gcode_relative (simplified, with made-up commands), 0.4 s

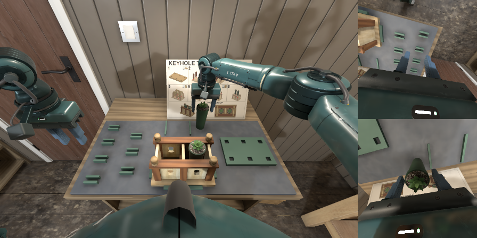R 600 -105 131, 0 0 -100, 0 100 0, 72. L 354 295 230, 0 -1 -100, 0 100 -1, 39. Base. Head 0 45. Camera 111 0 556, 71 0 -71, 0 -100 0

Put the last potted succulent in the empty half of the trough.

T1 G91 G1 X0.1 Y-0.1 Z-0.4 A0.0 B0.0 C0.0 S27.4
